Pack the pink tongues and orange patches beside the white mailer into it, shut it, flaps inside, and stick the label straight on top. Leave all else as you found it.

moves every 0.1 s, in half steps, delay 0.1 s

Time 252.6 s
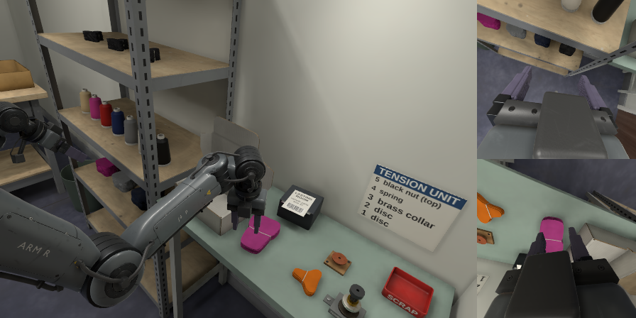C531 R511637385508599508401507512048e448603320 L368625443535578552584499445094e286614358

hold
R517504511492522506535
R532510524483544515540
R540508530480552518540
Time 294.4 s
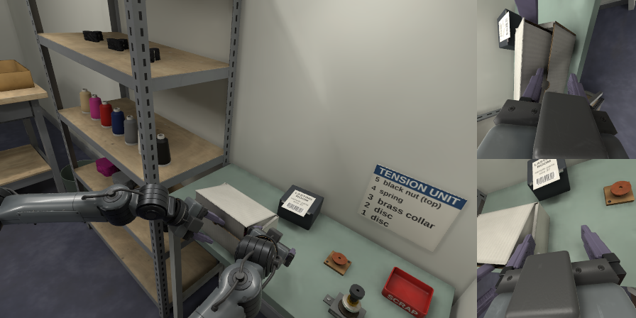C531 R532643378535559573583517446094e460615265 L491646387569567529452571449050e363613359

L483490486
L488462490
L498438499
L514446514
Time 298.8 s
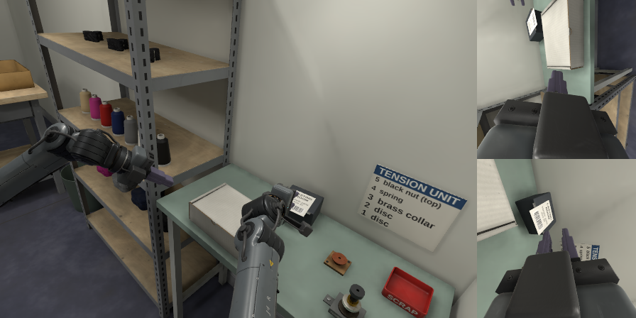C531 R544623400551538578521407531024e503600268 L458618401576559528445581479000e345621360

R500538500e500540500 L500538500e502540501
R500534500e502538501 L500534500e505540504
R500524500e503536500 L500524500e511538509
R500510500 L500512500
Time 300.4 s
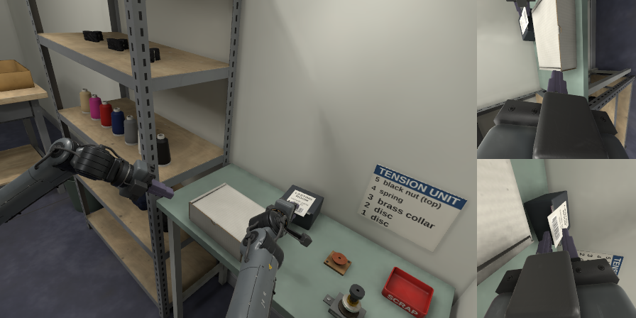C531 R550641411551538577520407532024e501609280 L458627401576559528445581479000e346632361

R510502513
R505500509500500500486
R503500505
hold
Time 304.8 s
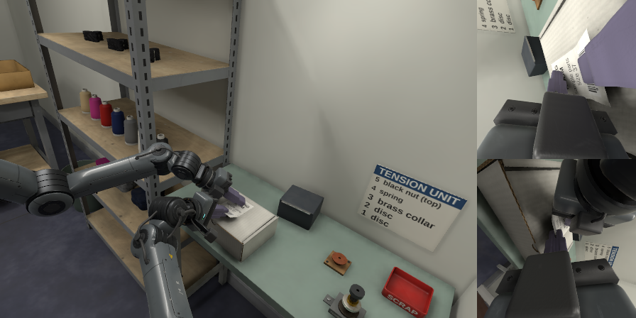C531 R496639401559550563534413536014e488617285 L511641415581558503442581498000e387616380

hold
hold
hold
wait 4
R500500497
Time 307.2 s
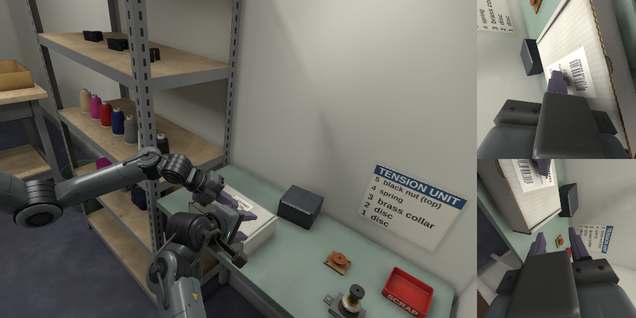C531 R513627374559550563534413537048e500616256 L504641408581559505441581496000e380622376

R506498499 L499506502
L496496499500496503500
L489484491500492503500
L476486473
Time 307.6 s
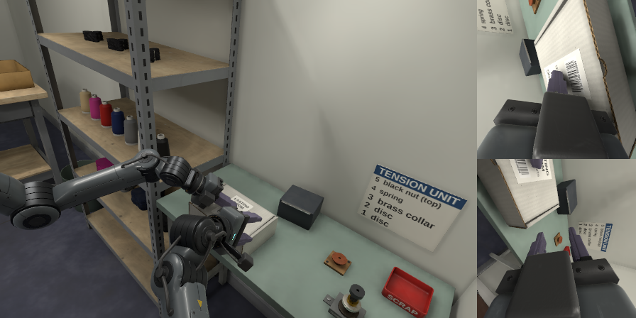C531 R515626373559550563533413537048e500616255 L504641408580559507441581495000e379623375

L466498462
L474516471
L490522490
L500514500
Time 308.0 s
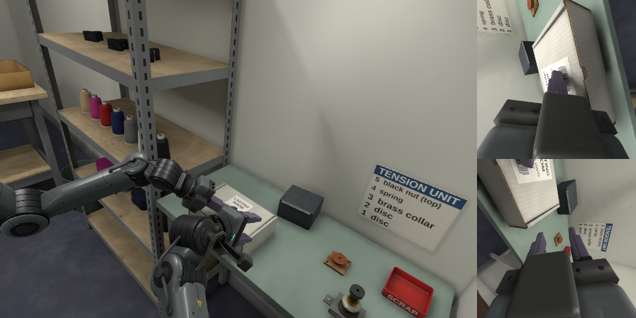C531 R514627373559550563534413537048e500616255 L498642401580559508441581494000e373626372

hold
L500508500500500500500
hold
hold
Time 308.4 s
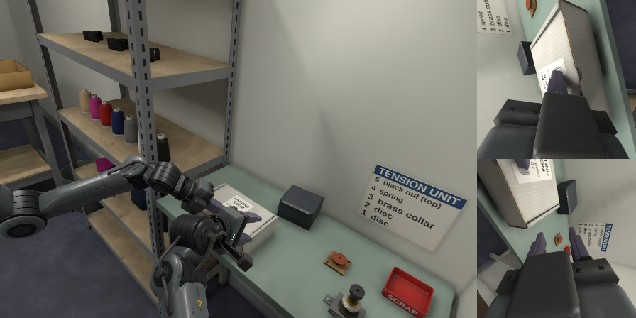C531 R515626373559550563533413537048e500616255 L498642402581558508442581494000e373627371

R513496487500500500509 L496488499
R525492476500500500518 L487468500499498502518
R530490470 L469450500498494499500e492504494
R530490473500500500528 L446448500497492497540e476512485
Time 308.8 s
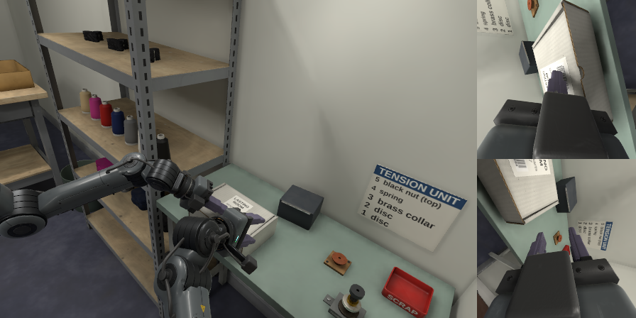C531 R518625370559550563534413537048e499618249 L496637401581558509442581493000e372627371

R529492474 L423452499497488497540
R529492474500500500528 L410458499497484497540
R530490473 L403464499498482499540
R530492473500500500509 L399466498500482503540
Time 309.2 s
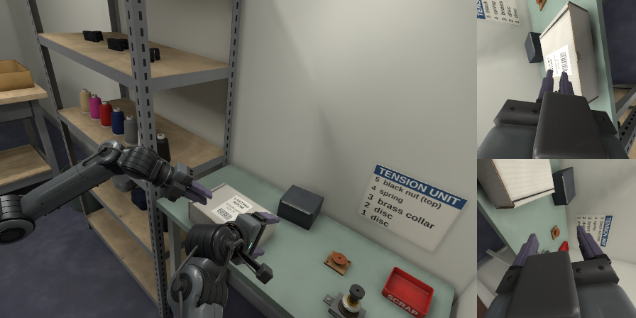C531 R525623364559550563534413537085e494621242 L479627401581557516445582485030e360630367

R530492473 L400464496502482504538e457504493
R530490476 L410464499503484505500e459494513
R518494484 L446478500e471490523
L480492502e489494514
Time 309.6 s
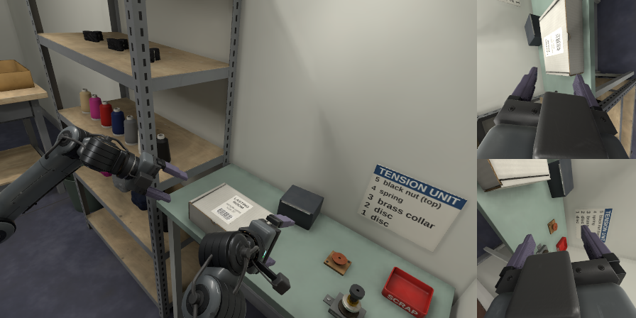C531 R531621358559550563534413537094e488624238 L458619401576558527445581480075e351630369

Le499500504
R503500500 L503502500500500500500
L501502498
hold
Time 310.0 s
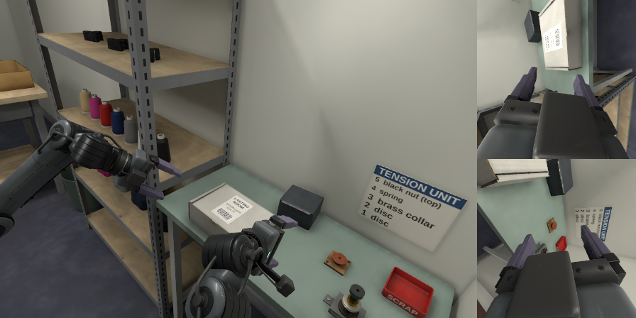C531 R531621358559550563534413537094e488623238 L458619401576559527445581480075e351630369

hold
hold
hold
hold
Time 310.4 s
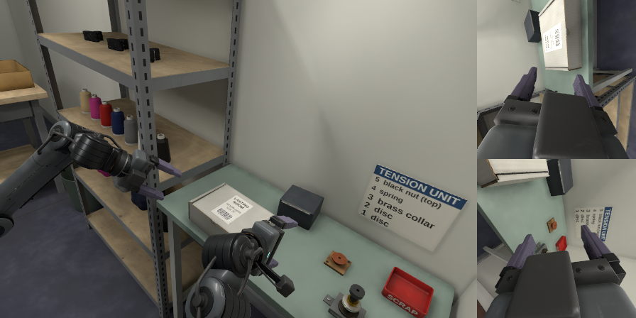C531 R531621358559550563534413537094e488623238 L458619401576559527445581480075e351630369

hold
hold
hold
hold
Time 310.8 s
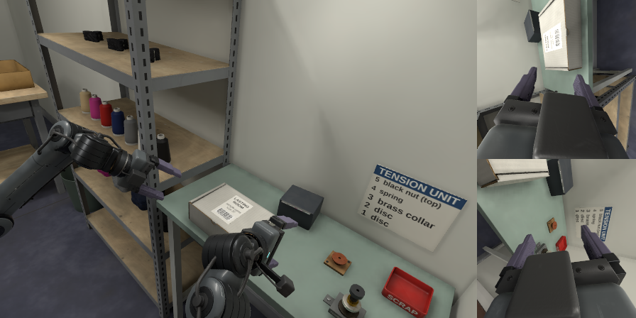C531 R531621358559550563534413537094e488623238 L458619401576559527445581480075e351630369

done
